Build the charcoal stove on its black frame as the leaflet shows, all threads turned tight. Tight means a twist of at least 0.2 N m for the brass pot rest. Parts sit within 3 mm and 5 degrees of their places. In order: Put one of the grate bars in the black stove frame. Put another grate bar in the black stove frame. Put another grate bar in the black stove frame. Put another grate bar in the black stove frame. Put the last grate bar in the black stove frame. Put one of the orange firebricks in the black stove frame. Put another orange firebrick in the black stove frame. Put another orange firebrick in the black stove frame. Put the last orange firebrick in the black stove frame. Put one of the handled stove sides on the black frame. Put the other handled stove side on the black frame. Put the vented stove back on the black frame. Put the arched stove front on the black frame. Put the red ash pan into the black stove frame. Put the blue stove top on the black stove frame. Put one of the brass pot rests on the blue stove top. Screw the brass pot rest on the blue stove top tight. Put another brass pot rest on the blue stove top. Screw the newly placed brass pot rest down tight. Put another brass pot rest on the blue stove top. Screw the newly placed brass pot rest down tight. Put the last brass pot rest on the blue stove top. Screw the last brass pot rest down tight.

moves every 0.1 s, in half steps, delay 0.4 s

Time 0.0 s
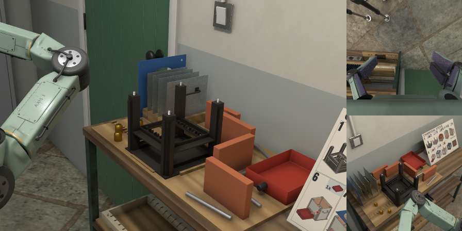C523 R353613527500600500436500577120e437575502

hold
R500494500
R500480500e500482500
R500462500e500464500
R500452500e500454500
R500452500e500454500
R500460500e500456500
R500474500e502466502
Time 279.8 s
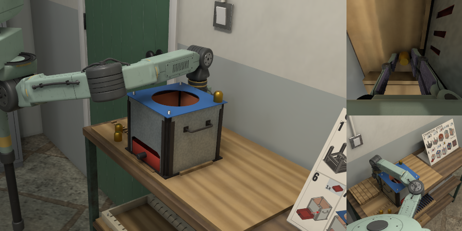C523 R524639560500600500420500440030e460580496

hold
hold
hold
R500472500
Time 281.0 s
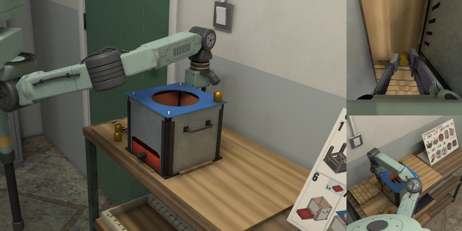C523 R526623561500600500425499434025e460574500

R513464507500462502500
R510464505500460502500
R506466504500460502500
R504468500500462500500
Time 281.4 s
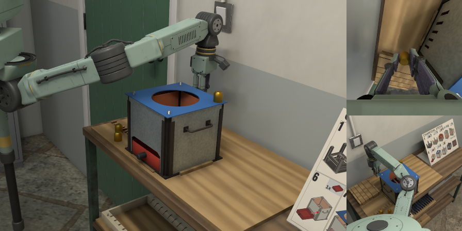C523 R529613564498600498447497416025e462571508

R502468496500462500500
R499472492502462500500
R495472490502462502500
R493474488502462500500
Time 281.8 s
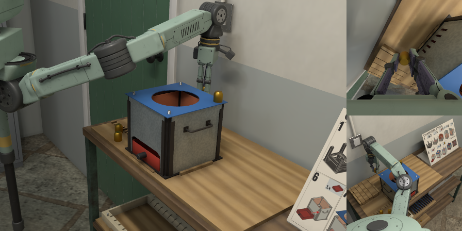C523 R531605565496600498473497404025e464569514

R491474487502462500500
R491476483502460500500
R489476483502460500500
R487478483502462498500
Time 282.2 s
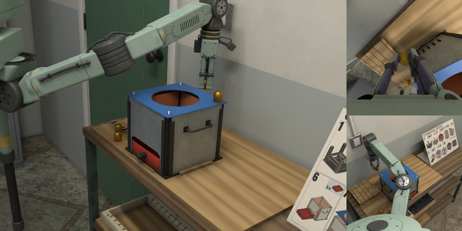C523 R531599563497600498501498400025e463568515

R487480483502462498500
R487482481502462500500
R487484481502462500500
R485484483502460498500
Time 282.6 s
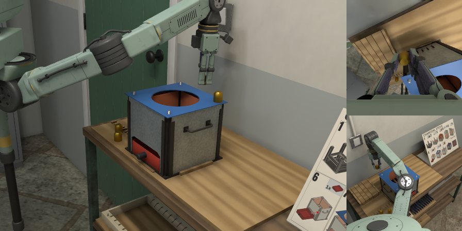C523 R529594560498600499529499404025e462566512

R487486483502462498500
R487488485502462498500
R489492485502462498500
R491492489502462498500
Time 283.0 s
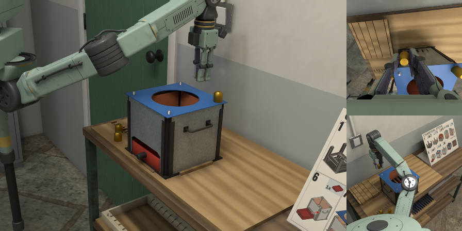C523 R526591556499600500555500416025e459565508

R493492490502462498500
R493494492500460498500
R495496492500464498500
R498498496500478500500
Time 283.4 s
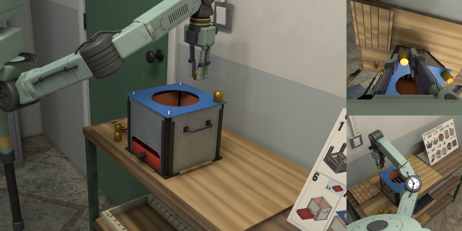C523 R523589553501600501576500435025e457565503

hold
hold
R500500500500500500500
R500498500500498498500
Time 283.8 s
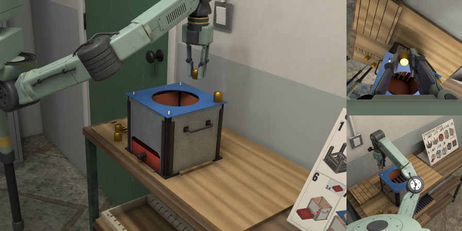C523 R522587551502600502591499458025e456566500

R498498498500484498500
R498498498500470498500
R498500498500462498500
R500500498500460498500
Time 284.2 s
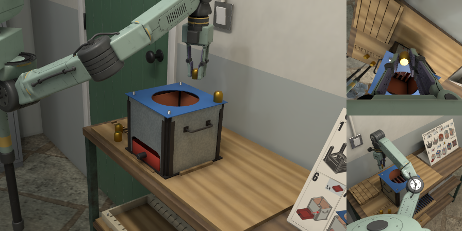C523 R522588551502600502591499459025e456566500

R500498500500462498500
R498498500500462498500
R498498502498462498500
R500498502498460498500
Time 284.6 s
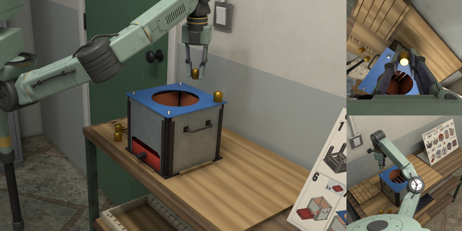C523 R522587551503600503598497480025e456567499

R500498502498460500500e492490501
R498496500498462500500
R496494498498462500500
R496494500500462498500
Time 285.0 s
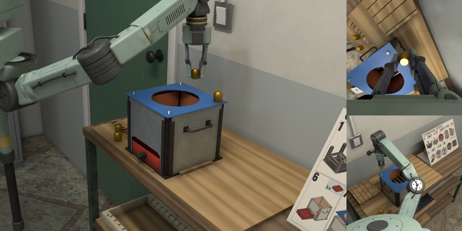C523 R521587551504600503600496508025e457568499

R496492500498460500500
R494490498498460500500
R492490499498462500500
R490490497498462500500
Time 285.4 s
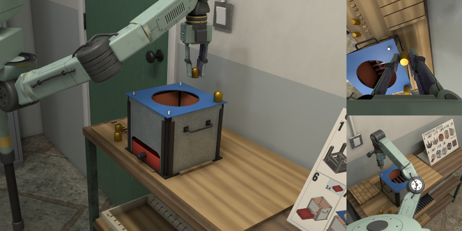C523 R521586551503600503593496536025e456567499

R490488497496462500500e492486501
R490490497496462502500e490480501
R488490497498462502500e490482499
R486492497498462502500e490488495
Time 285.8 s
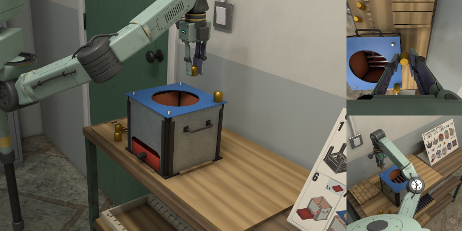C523 R520585551503600503579496561025e456567499

R484498497498464502500e489492493
R482504497498468502500e491498489
R484512501498478502500
R486514503498486500500
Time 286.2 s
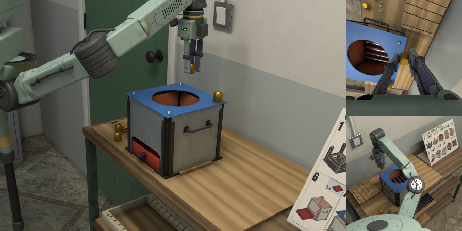C523 R517583550501600501559498581025e455564499

R490512503
hold
R500500500502500502500
hold
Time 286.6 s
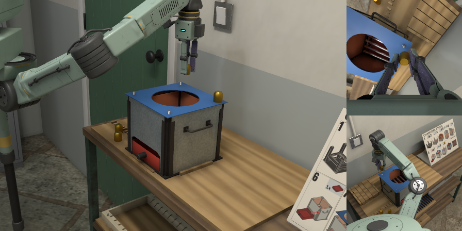C523 R514584550500600500541500591025e453563497

R500498500500500500500
hold
hold
hold
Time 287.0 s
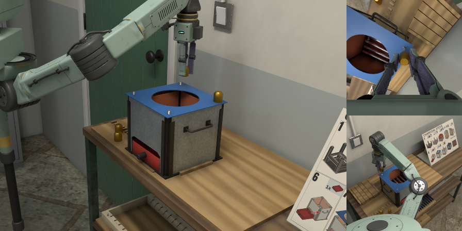C523 R513585550500600500540500592025e453564496

R490510503
R480520507
R484526505
R494522502
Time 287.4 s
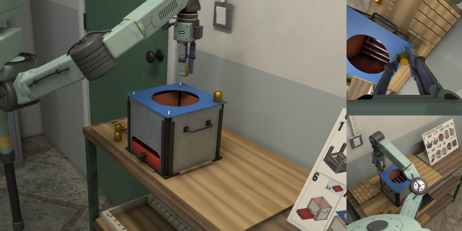C523 R513585550500600500540500592025e453564496

R498520500
R500516500
R500510500
hold
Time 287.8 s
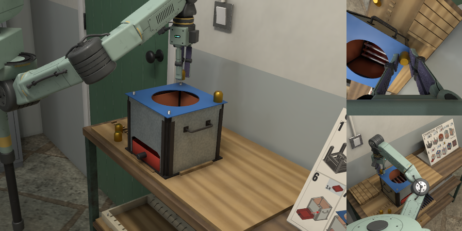C523 R510589551500600500540500592025e452566494

hold
R500500500502544500500
R500500500502588500500
R500500500502604500500
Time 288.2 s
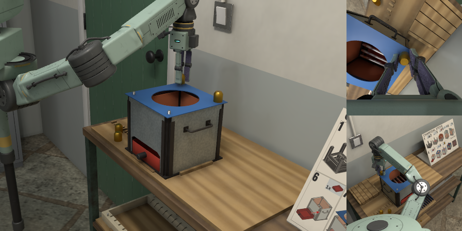C523 R510592551500600499540501592025e452567492

R500500500502606500500
R500500500502606500500
R500500500502610500500
R500500500500608498500e490486499
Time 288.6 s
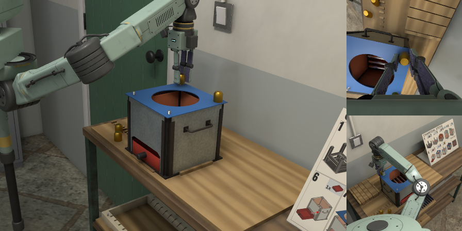C523 R510592551500600499573501569025e451565492

R500500500500608498500
R500500500500606500500e500502498
R500500500500608500500
R500500500500610500500e500500500
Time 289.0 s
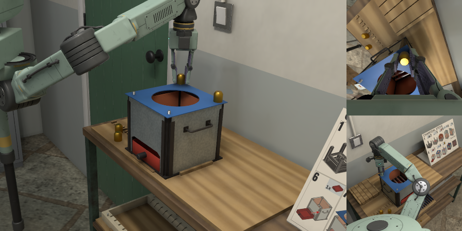C523 R510592551499600500600501497025e448560493

R500500500498610500500e500500500
R500500500498606500500e502504500
R500500500498608500500e500500500
R500500500498608500500e502502502
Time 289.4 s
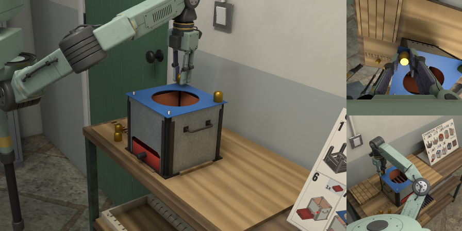C523 R510592551500600501569501427025e447559493

R498500498498608500500e500500500
R498500498498608500500e496494502
R498500498498608502500e500498502
R498500500498608502500e500498502
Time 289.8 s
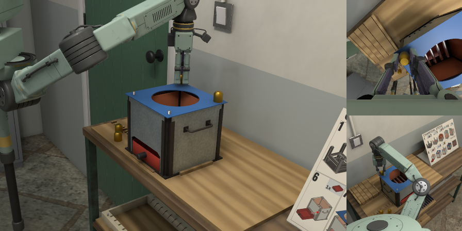C523 R510592551500600501497501400025e447559493

R498500500498606502500e502502502
R498500500498608502500e500500502
R498500500500610502500e502504500
R498500500500608502500
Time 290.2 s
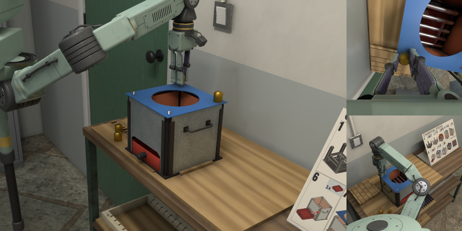C523 R510592551501600500427501431025e447559492

R498502500500602502510
R498502500500564502508
hold
hold
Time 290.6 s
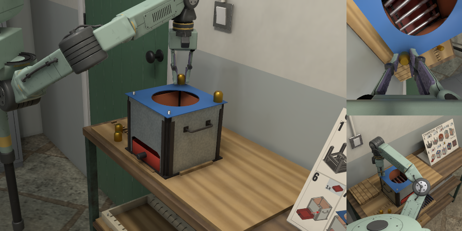C523 R510592551501600500400501503025e447559492

R500498500500500500500
hold
hold
hold
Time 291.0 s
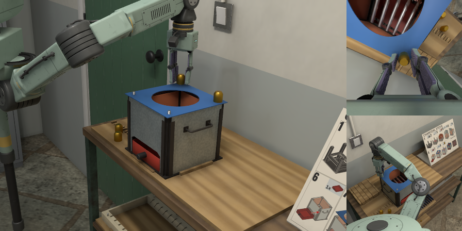C523 R510593551500600500408500540033e445556493

R500500500500454500509e512520495
R500500500500408500500
R500502500500388500500
R500502500500390500500
R500500500500388500500
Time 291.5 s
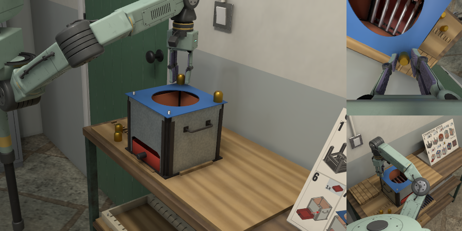C523 R510592551500600500408500540033e445556493

R500500500500388500500
R500500500500386500500
R500500500500390500500
R500500500500390500500e506508502
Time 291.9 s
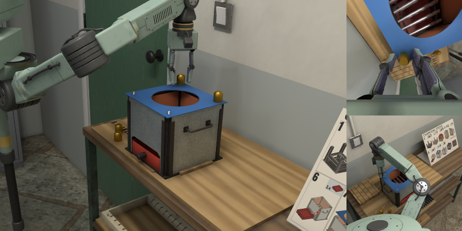C523 R510592551500600500405500470042e449562492

R500500500498386500500
R500500500500388500500e496494500
R500502502500388500500
R500500500500388500500e502504500
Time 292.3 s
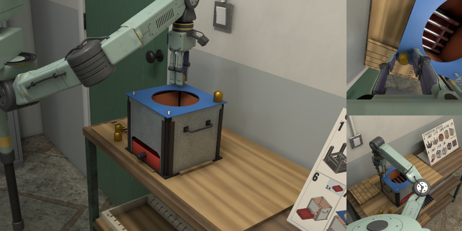C523 R510592551500600501456501410042e452568492

R500500500500386500500e498498500
R500500500500388500500
R500500500500390500500e496494500
R500500500500386500500
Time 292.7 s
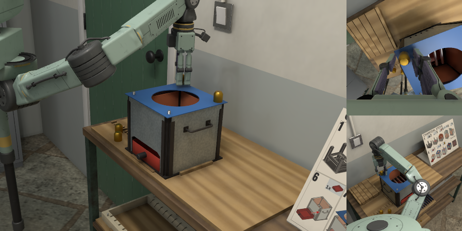C523 R510592551500600500536500407042e452568492

R500500498500386500500e502502500
R500500500500388500500e498498498
R500500500500390500500
R500500500500390500500e498494500
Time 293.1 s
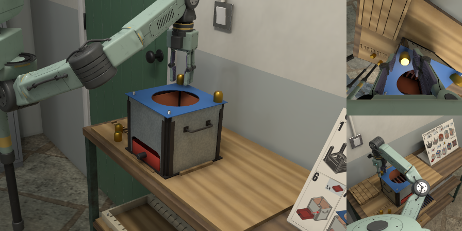C523 R510592551500600500592500462042e452568492

R500502500500386500500
R500500500500386500500e502502502
R500500502500386500500e498496502
R502498500500388500500
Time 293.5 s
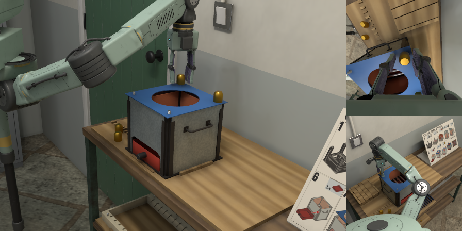C523 R510592551500600500591500541042e453568492

R500498500500390500460e498494500
R500502500500386500460
R500500500500396500460e504508500
R500500500500432500500
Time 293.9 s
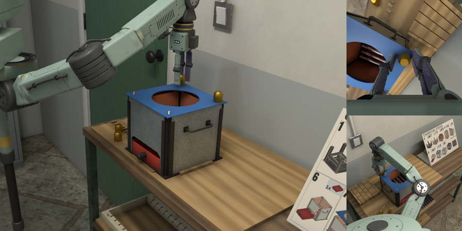C523 R510593551500600500531500595042e452568492

hold
R498500500500496500500
hold
hold
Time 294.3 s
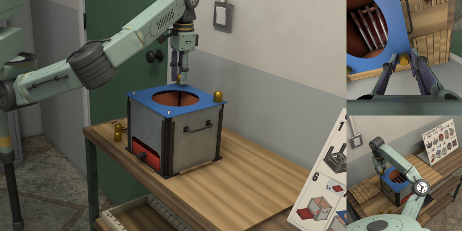C523 R510592551500600500455500589027e453569492

hold
R498500500500546500500
R498500500500592500500
R498500500500612500500
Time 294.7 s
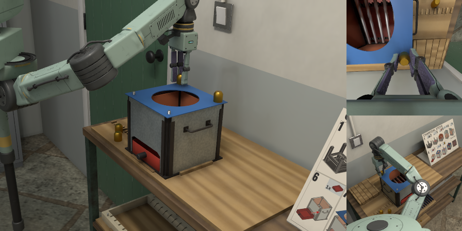C523 R510592551500600500444500583025e453569492

R500500500500610500500
R500500500500614500500
R500500500500616500500
R500500500500612500500e478466503
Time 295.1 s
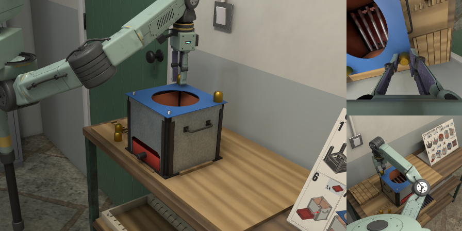C523 R510592551500600500473500596025e452567492

R500500500500612500500e490484501
R500500500500610500500
R500500500500612500500e498498500
R500500500500610500500e498500500
